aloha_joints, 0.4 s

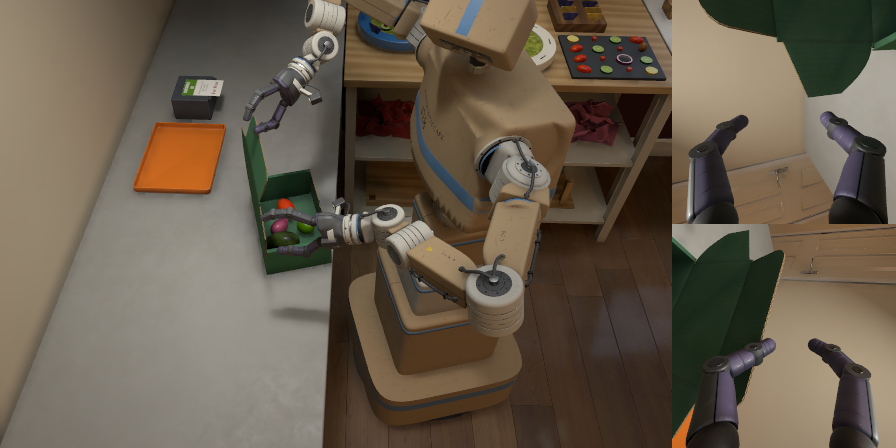R joints 120 32 -99 120 -37 -32 135, 504 -30 338, 74 58 -33, 26 21 94, 37, tips 0 -18 141, 0 37 147. L joints 102 63 -112 136 -2 -51 97, 502 209 248, 91 -33 -24, -22 9 -97, 85, tips 0 51 146, 0 -51 147. Torso joints 438. Base. Camera 560 1029 1219, -14 -64 -76, -98 22 0
[1.785, 1.103, -1.954, 2.374, -0.037, -0.896, 1.696, 0.68, 0.000, 0.051, 0.146, 0.000, -0.051, 0.147, 2.092, 0.562, -1.721, 2.088, -0.649, -0.552, 2.350, 0.30, 0.000, -0.018, 0.141, 0.000, 0.037, 0.147, 0.438, 0.000, 0.000, 0.000]

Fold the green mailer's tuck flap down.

[1.793, 1.104, -1.953, 2.378, -0.049, -0.898, 1.707, 0.68, 0.000, 0.051, 0.146, 0.000, -0.051, 0.147, 1.877, 0.625, -1.800, 2.174, -0.333, -0.768, 2.040, 0.57, 0.000, -0.053, 0.146, 0.000, 0.039, 0.147, 0.437, 0.000, 0.000, 0.000]
